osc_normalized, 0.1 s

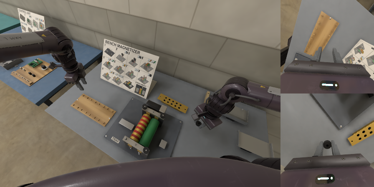R 317 -347 920, 0 0 -100, 96 29 0, 26. L 588 268 1003, 0 0 -100, 98 -19 0, 36. Base. Camera 127 -10 1508, 58 -7 -81, -12 -99 0

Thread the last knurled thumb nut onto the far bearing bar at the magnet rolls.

[-0.009, 0.123, 0.063, 0.006, -0.003, 0.120, 0.58, 0.000, 0.000, 0.000, 0.000, 0.000, 0.000, 0.34, 0.000, 0.000, 0.000]
